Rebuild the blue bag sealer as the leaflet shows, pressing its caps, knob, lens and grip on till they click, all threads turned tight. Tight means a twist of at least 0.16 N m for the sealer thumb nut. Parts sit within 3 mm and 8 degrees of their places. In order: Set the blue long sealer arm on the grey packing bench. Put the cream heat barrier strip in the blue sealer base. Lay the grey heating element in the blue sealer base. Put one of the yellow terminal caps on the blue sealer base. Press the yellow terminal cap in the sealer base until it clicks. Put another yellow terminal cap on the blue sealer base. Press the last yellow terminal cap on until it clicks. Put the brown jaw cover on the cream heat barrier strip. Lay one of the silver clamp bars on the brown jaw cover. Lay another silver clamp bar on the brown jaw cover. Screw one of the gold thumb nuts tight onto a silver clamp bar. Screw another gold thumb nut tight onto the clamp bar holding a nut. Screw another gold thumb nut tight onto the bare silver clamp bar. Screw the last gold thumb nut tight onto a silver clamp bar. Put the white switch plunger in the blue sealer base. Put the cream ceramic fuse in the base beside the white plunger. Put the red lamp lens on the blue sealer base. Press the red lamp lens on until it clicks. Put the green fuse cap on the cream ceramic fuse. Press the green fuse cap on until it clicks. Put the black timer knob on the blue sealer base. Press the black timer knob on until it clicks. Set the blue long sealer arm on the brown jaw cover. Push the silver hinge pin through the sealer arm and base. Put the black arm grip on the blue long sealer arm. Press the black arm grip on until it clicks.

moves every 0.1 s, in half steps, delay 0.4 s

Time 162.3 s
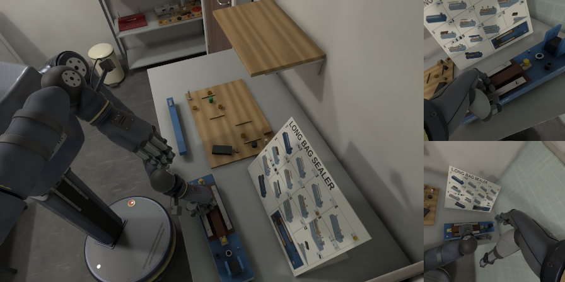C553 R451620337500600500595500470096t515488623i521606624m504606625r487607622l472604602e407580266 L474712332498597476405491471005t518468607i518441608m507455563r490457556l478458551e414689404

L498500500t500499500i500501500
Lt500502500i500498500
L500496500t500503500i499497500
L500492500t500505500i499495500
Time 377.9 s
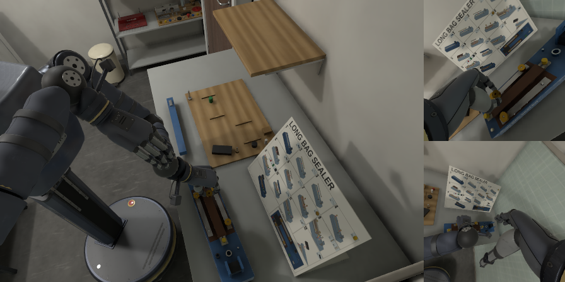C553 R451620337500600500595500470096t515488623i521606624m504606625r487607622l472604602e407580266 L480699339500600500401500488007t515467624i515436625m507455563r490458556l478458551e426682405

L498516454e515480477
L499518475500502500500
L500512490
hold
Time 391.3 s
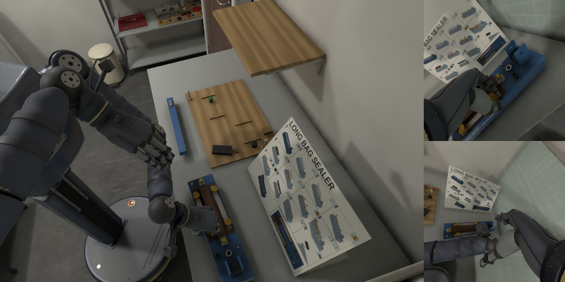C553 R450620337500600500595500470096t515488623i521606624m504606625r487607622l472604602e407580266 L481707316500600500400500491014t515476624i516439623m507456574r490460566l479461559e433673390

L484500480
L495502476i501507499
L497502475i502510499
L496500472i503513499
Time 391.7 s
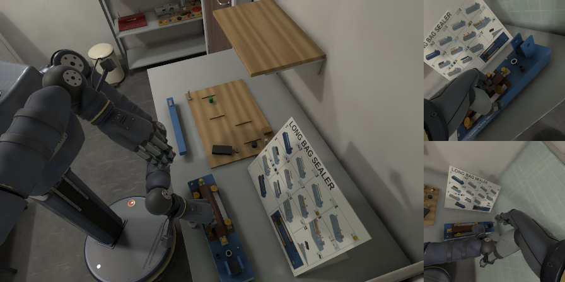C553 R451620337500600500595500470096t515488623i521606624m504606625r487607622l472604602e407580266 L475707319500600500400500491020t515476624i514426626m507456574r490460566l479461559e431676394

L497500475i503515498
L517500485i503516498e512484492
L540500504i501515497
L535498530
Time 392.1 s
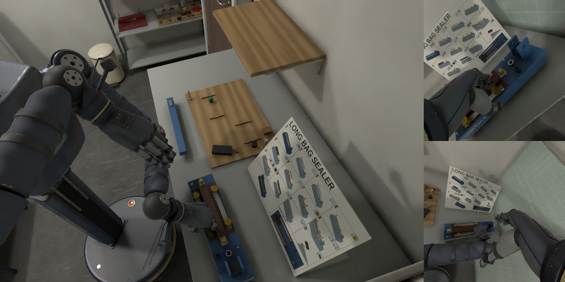C553 R451620337500600500595500470096t515488623i521606624m504606625r487607622l472604602e407580266 L475707315501600500401501490022t515476624i514422626m507456574r490460566l479461559e430675390

L509500543i499496501
L476500528i499492502
L454500503
L462500486
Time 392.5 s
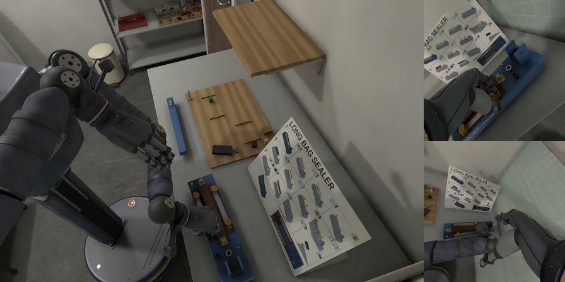C553 R450620337500600500595500470096t515488623i521606624m504606625r487607622l472604602e407580266 L480707314500600500400500491014t515476624i516438624m507456574r490460566l479461559e432672389

L484500480
L495500476
L497500475i502510499
L494500472i503513498
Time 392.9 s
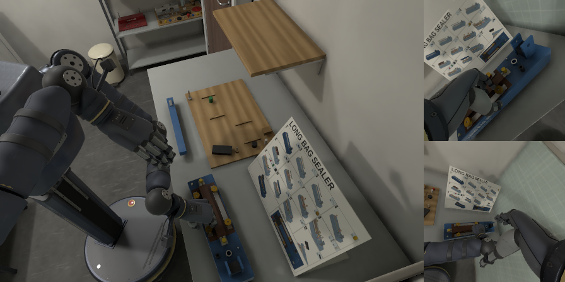C553 R451620337500600500595500470096t515488623i521606624m504606625r487607622l472604602e407580266 L475707319501600500400501491020t515476624i515426626m507456574r490460566l479461559e431675394

L497500475i503515498
L517500485i502516498
L542500505i501514498
L535498530i501508498
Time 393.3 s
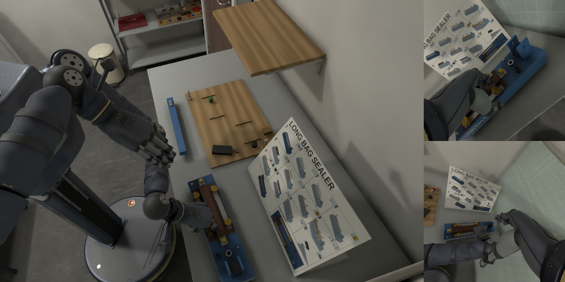C553 R451620337500600500595500470096t515488623i521606624m504606625r487607622l472604602e407580266 L475707315501600500400501490022t515476624i514422626m507456574r490460566l479461559e431674390

L509500545i499497501
L474502527i499493501e497514532
L454500503i499493501
L464498486
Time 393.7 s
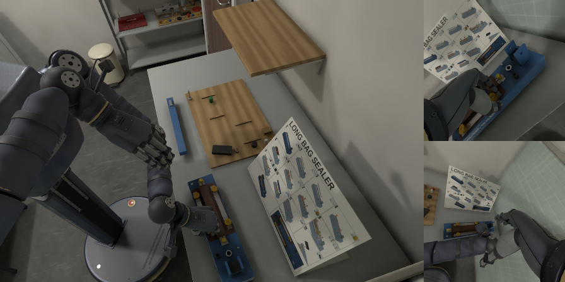C553 R450620337500600500595500470096t515488623i521606624m504606625r487607622l472604602e407580266 L481707316500600500400500491013t515476624i516439624m507456574r490460566l479461559e432673390

L484500480i500501500
L495500476i501507500
L495500474i502510499
L494500472i502513499
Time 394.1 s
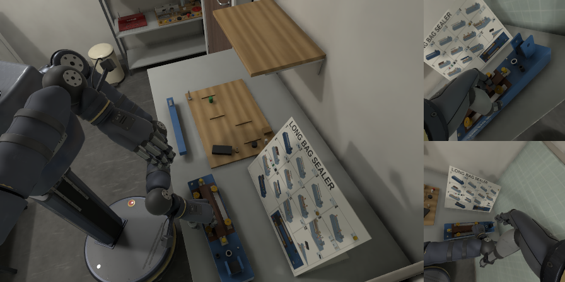C553 R451620337500600500595500470096t515488623i521606624m504606625r487607622l472604602e407580266 L475707319501600500400501490020t515476624i514424626m507456574r490460566l479461559e431675394

L497502475i503515498
L519500486i503517498
L542500505i502515498
L535498530i501508498
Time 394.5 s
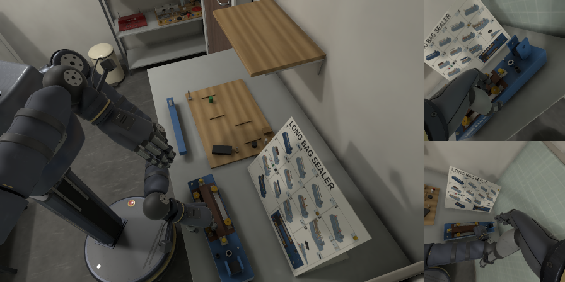C553 R451620337500600500595500470096t515488623i521606624m504606625r487607622l472604602e407580266 L475707315501600500400501490022t515476624i513421626m507456574r490460566l479461559e431674390

L507500544i499496500
L474500527i499493501
L454500503i499493502
L465500484e493504494
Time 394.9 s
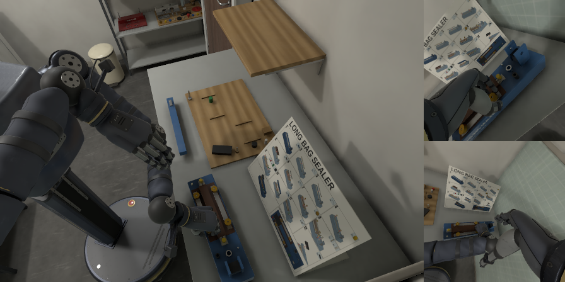C553 R450620337500600500595500470096t515488623i521606624m504606625r487607622l472604602e407580266 L481707316500600500400500491013t515476624i517439624m507456574r490460566l479461559e433673390

L484500480i500501500
L495500476i501507499
L495502474i502510499
L496502472i502513498
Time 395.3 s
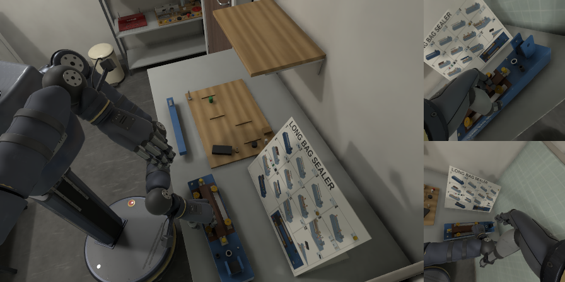C553 R451620337500600500595500470096t515488623i521606624m504606625r487607622l472604602e407580266 L475707319500600500400500491020t515476624i515426626m507456574r490460566l479461559e431676394

L497500475i503515498
L517500485i503516498
L541500501i502515498
L537498508
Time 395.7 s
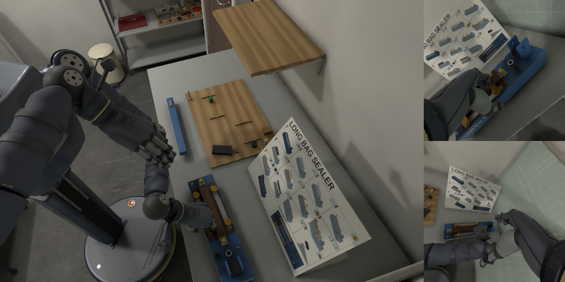C553 R451620337500600500595500470096t515488623i521606624m504606625r487607622l472604602e407580266 L475707315501600500400501490022t515476624i514422626m507456574r490460566l479461559e431674390

Li499497501
L504500501i499493501
Li499493501
hold
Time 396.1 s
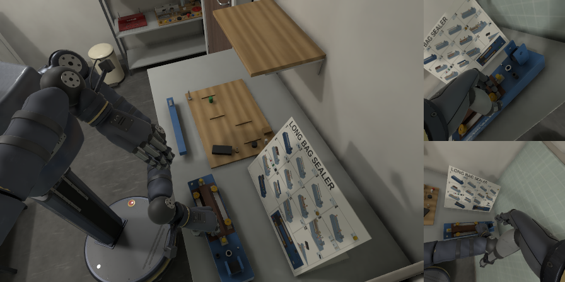C553 R450620337500600500595500470096t515488623i521606624m504606625r487607622l472604602e407580266 L481707314500600500400500491014t515476624i517439624m507456574r490460566l479461559e433672389

hold
hold
L497500522
L492500539500502500500
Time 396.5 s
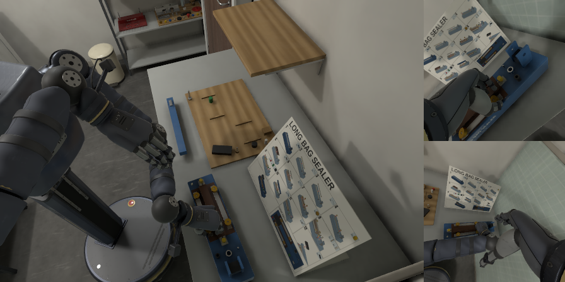C553 R451620337500600500595500470096t515488623i521606624m504606625r487607622l472604602e407580266 L481707314500600500400500491017t515476624i516431625m507456574r490460566l479461559e433672389

L471500529
L454500504
L464500488
L484502480
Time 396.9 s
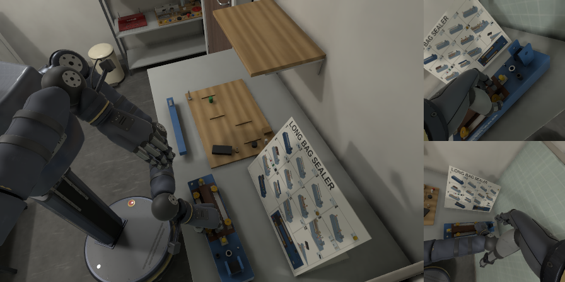C553 R451620337500600500595500470096t515488623i521606624m504606625r487607622l472604602e407580266 L480707318500600500400500491018t515476624i515431625m507456574r490460566l479461559e433674393

L495502476i501508499e504492482
L495500474i502511499
L493500474i502513499
L497500477i503515498
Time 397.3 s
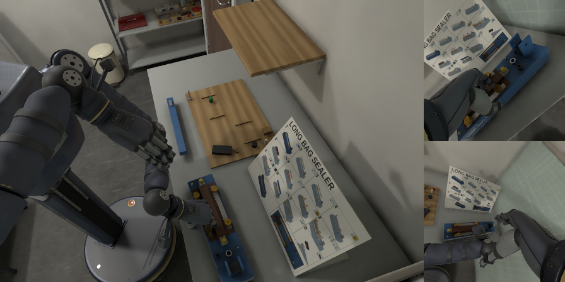C553 R451620337500600500595500470096t515488623i521606624m504606625r487607622l472604602e407580266 L475707318501600500400501491022t515476624i513423626m507456574r490460566l479461559e430676393

L519500488i503517498
L540500504i502516498
L535500528
L509500543i499497500
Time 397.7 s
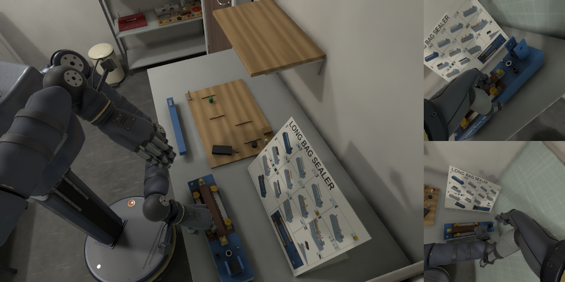C553 R451620337500600500595500470096t515488623i521606624m504606625r487607622l472604602e407580266 L475707314500600500400500491021t515476624i515425626m507456574r490460566l479461559e431674389

L474500527i499492501
L452500504i499492501
L464500486
L484500478i500502500
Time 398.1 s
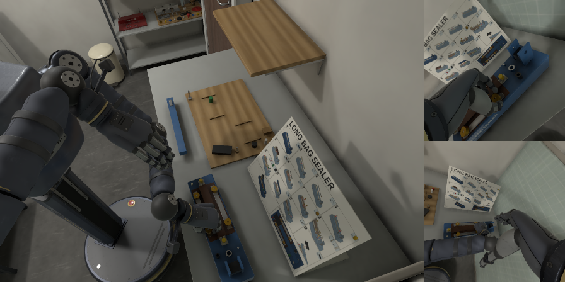C553 R451620337500600500595500470096t515488623i521606624m504606625r487607622l472604602e407580266 L480707318500600500400500492014t515476624i516439624m507456574r490460566l479461559e433674393

L495500474
L496500472i502510499
L494500472i502513499e504490482
L496500472i503515498
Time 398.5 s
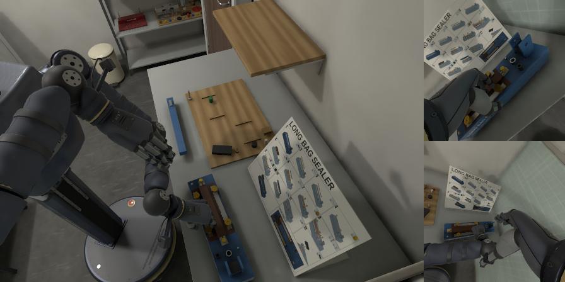C553 R451620337500600500595500470096t515488623i521606624m504606625r487607622l472604602e407580266 L475707319501600500400501491021t515476624i514423626m507456574r490460566l479461559e430676394

L517500479i503517498
L541500501i502517497
L535498528
L509498545i499496501
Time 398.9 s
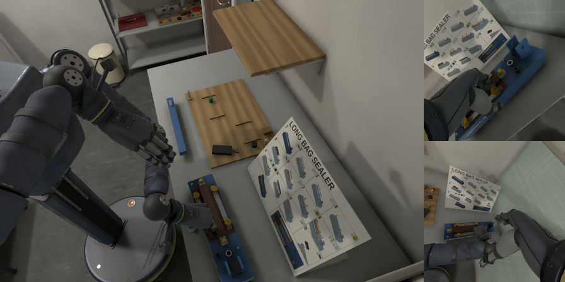C553 R451620337500600500595500470096t515488623i521606624m504606625r487607622l472604602e407580266 L475707314500600500400500491021t515476624i514423626m507456574r490460566l479461559e431674390

L473500529i499492502
L454500505
L465500484
L484502478
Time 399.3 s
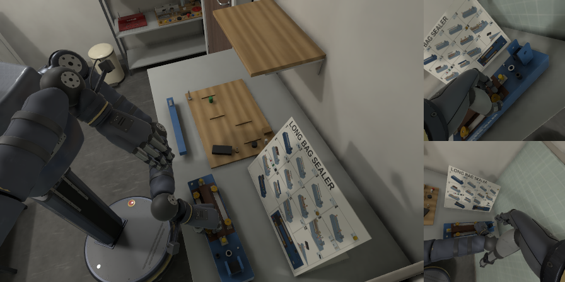C553 R450620337500600500595500470096t515488623i521606624m504606625r487607622l472604602e407580266 L481707317500600500400500492013t515476624i516439623m507456574r490460566l479461559e433673390

L495500476i501508499
L495500476i502511499
L493500474i503513498
L496500472i503515498
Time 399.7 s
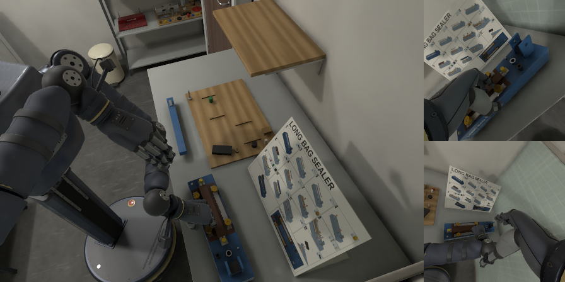C553 R451620337500600500595500470096t515488623i521606624m504606625r487607622l472604602e407580266 L475707318501600500400501491022t515476624i513422626m507456574r490460566l479461559e431676393

L517498479i503517497
L541500501i502517497e518482502
L535498528
L509500545i499496501
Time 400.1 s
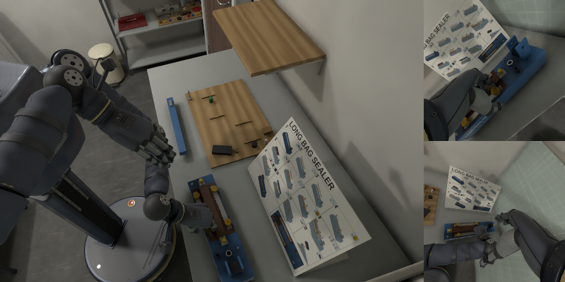C553 R451620338500600500595500470096t515488623i521606624m504606625r487607622l472604602e407580266 L475707314500600500400500491021t515476624i515424626m507456574r490460566l479461559e430675389

L473500529i499492502
L454500504
L465498484i499496501
L482500478
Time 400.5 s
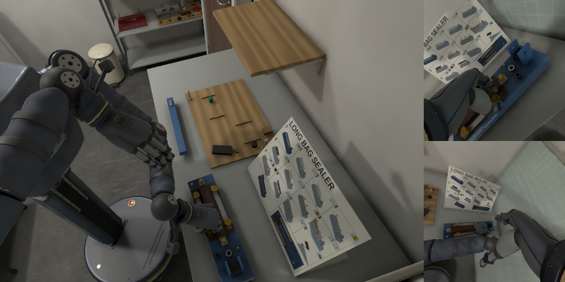C553 R450620337500600500595500470096t515488623i521606624m504606625r487607622l472604602e407580266 L481707317500600500400500492013t515476624i517440623m507456574r490460566l479461559e433673391

L493502476i501508499
L497500477i502512499
L495500474i503514498
L498500473i503516498
